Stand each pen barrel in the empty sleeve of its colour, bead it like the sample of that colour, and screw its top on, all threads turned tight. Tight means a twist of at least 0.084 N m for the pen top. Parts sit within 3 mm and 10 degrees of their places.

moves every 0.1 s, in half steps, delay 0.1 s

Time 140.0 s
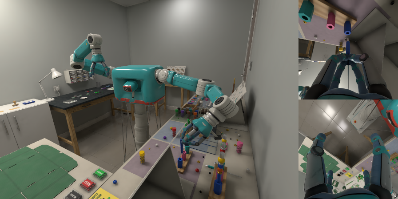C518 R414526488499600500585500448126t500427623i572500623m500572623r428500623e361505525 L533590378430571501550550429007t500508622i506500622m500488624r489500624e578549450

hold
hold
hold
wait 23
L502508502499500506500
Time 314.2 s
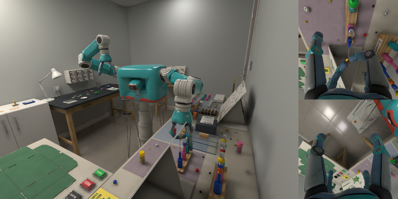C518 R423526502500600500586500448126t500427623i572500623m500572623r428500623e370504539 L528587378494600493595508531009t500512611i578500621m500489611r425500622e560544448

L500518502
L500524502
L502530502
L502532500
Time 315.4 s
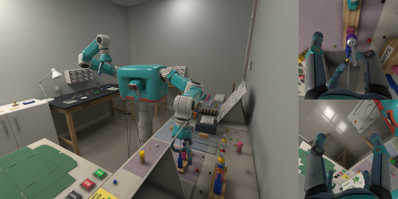C518 R423526502499600500586500448126t500427623i572500623m500572623r428500623e370504539 L528603379494600493595508531009t500512611i578500621m500489611r425500622e561551449

Lt500499499m500502499
Lt500501500i501500500m500499500
Lt500503500i501500500m500498500
Lt500504500m500496500
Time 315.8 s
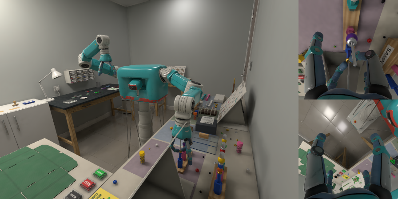C518 R423526502499600500586500448126t500427623i572500623m500572623r428500623e370504539 L528603379494600493595508531010t500512611i579500621m500489611r425500622e561551449

Lt500506500i507500496m500492500r491500496
Li510500494r488500494
Li510500494r488500493
Li507500495m500498500r490500493
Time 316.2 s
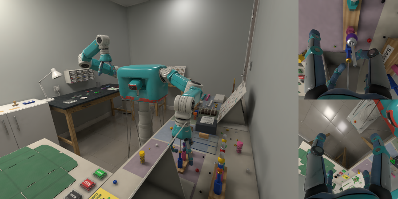C518 R423526502499600500586500448126t500427623i572500623m500572623r428500623e370504539 L528603379494600493595508531023t500518611i586500617m500482611r416500618e561551449

L502498502i504500496r491500493
Li503500497r493500494
Li504500497r495500496
hold
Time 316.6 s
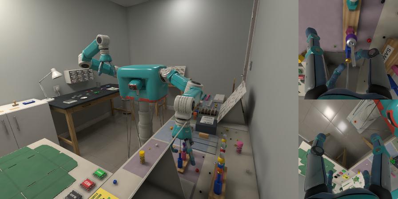C518 R423526502499600500586500448126t500427623i572500623m500572623r428500623e370504539 L529603379494600493595508531024t500519611i589500615m500481611r406500610e561551449

hold
L500466502t500502500i503500497m500498500
L500436502i503500497
L500418502i503500497
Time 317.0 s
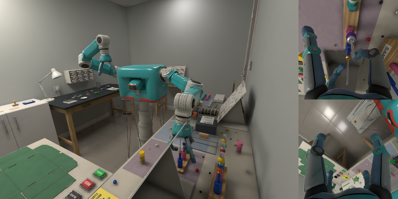C518 R423526502499600500586500448126t500427623i572500623m500572623r428500623e370504539 L529598378494600492595508531026t500520611i592500612m500480611r404500609e561550449

L501418506i502500498
L511438530
L519464561i502500498e567498529
L522484585
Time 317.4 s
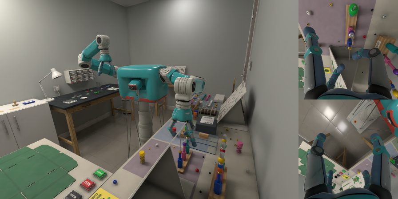C518 R423526502500600500586500448126t500427623i572500623m500572623r428500623e370504539 L530584383494600492595508531028t500521611i591500613m500479611r404500609e564543449

L518496592500502500500
L508500574502514500500
L500500547504528499500
L496500529504534499500
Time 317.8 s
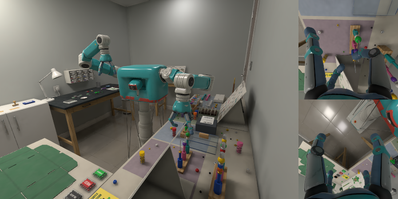C518 R423526502499600500586500448126t500427623i572500623m500572623r428500623e370504539 L532583400494600493597508523028t500521611i590500614m500479611r404500609e580543458

L495500526503534497500
L493500526501534496500
L491498524501536496500
L489498525502536498500
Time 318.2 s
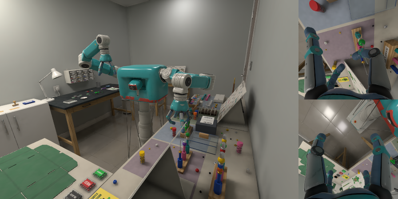C518 R423526502499600500586500448126t500427623i572500623m500572623r428500623e370504539 L531584406495600496600505497028t500521611i590500614m500479611r404500609e582542459

L487498523502534498500
L487500523501534496500
L486502521501534496500
L486506519501534496500
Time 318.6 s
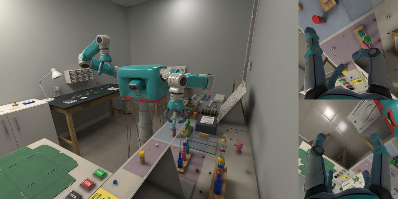C518 R423526502499600500586500448126t500427623i572500623m500572623r428500623e370504539 L528584410497600499596502471028t500521611i590500614m500479611r404500609e582542459

L484508520501536496500
L483510518500536498500
L481516516500532498500
L466538524500518498500
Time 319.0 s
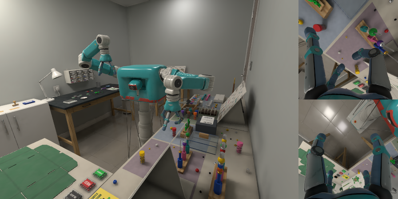C518 R423526502499600500586500448126t500427623i572500623m500572623r428500623e370504539 L524587414499600500584500446028t500521611i590500614m500479611r404500609e581543459

L447560530
L441576529
L441580523500500500500
L450578517
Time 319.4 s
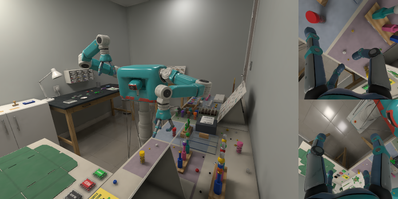C518 R423526502499600500586500448126t500427623i572500623m500572623r428500623e370504539 L513601420500600500581500442028t500521611i590500614m500479611r404500609e576551456

L460572513
L475558509
L487540505
L497520503
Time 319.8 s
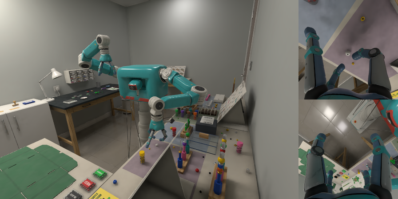C518 R423526502499600500586500448126t500427623i572500623m500572623r428500623e370504539 L505615422500600500581500442028t500521611i590500614m500479611r404500609e569561455

hold
hold
hold
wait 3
L500514500
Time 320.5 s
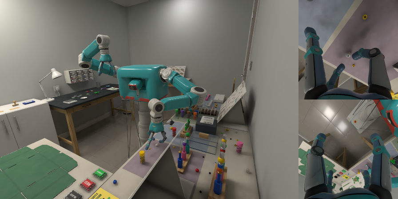C518 R423526502499600500586500448126t500427623i572500623m500572623r428500623e370504539 L505618422500600500581500442028t500521611i590500614m500479611r404500609e569562455

L498532500
L498532502
L500524502
L500518502
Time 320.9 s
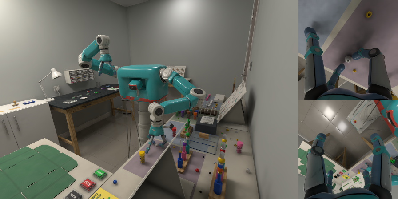C518 R423526502499600500586500448126t500427623i572500623m500572623r428500623e370504539 L504624422500600500581500442028t500521611i590500614m500479611r404500609e568565456

L500512502
Li504500496
Li504500496
Li505500496
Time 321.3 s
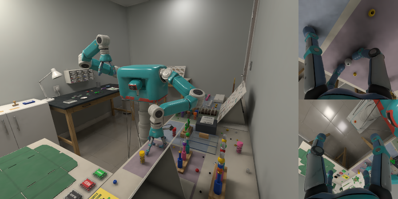C518 R423526502500600500586500448126t500427623i572500623m500572623r428500623e370504539 L504626422500600500581500442028t500521611i592500613m500479611r404500609e568566456

hold
Li505500496
Lt500500501i504500496
L502498500i501500499
Li501500499
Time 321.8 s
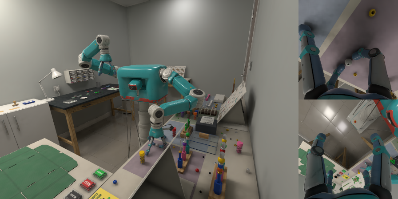C518 R423526502499600500586500448126t500427623i572500623m500572623r428500623e370504539 L504626422500600500581500442028t500520611i596500609m500479611r404500609e568566456

hold
Lm500500501
L500498502
Lt500497501i501500499m500504501
Lt500495500m500505500
Lm500505500
Lt500496500m500505500
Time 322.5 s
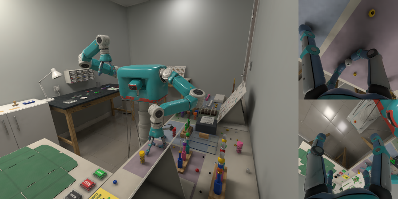C518 R423526502499600500586500448126t500427623i572500623m500572623r428500623e370504539 L504626422500600500581500442020t500517611i595500610m500483611r404500609e568566456

Lt500496500m500505500
Lt500496500m500505500
Lt500498500m500503500
Lt500499499i501500499m500503498r501500501
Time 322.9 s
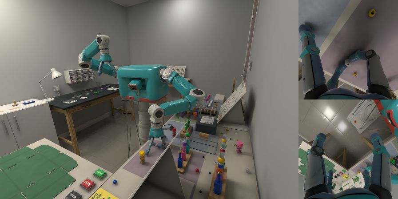C518 R423526502499600500586500448126t500427623i572500623m500572623r428500623e370504539 L504626422500600500581500442013t500513611i595500610m500487612r404500609e568566456

Lt500498497i498500502m500505496r504500503
Li495500504r505500504
Lt500497498i494500504m500506497r505500504
Li494500505m500505498r505500504
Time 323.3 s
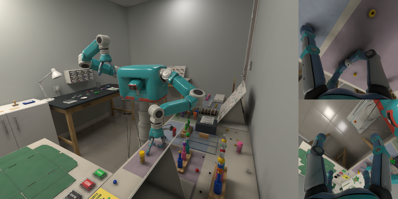C518 R423526502499600500586500448126t500427623i572500623m500572623r428500623e370504539 L505626422500600500581500442012t500513610i593500611m500488610r408500612e568566456

hold
L500496500i495500504r505500504
L500490500
L500480502
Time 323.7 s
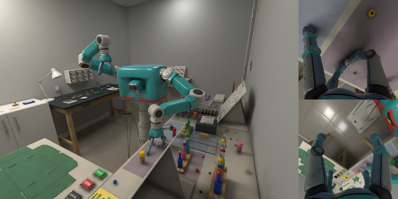C518 R423526502499600500586500448126t500427623i572500623m500572623r428500623e370504539 L504626422500600500581500442012t500513610i591500613m500488611r410500614e568566456

L500466502
L502454500i497500502m500505497
L510440492500492500500
L521428481500484500500
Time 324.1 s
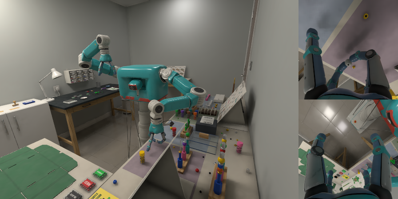C518 R423526502499600500586500448126t500427623i572500623m500572623r428500623e370504539 L505618422500600500582500442012t500513610i587500616m500488611r413500616e569563455

L531420471500476500500i498500501
L537418463500470500500
L541418461502466500500i498500501
L540418459502466500500i497500502
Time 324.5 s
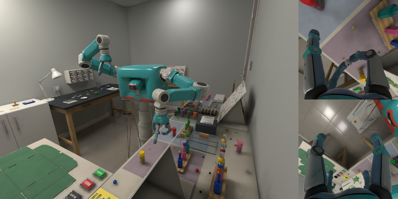C518 R423526502499600500586500448126t500427623i572500623m500572623r428500623e370504539 L512601415500600499592500460012t500513610i584500618m500488611r414500617e572555454

L544422456500466500500
L549430453500466500500
L554438446500466500500
L557450443500466500500
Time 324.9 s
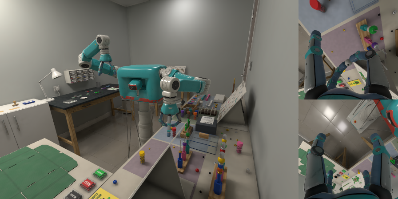C518 R423526502499600500586500448126t500427623i572500623m500572623r428500623e370504539 L522585404500600500599500485012t500513610i582500619m500488611r414500617e573546454

L557466443500470500500
L554484446500474500500
L539504461498484498500
L520518479
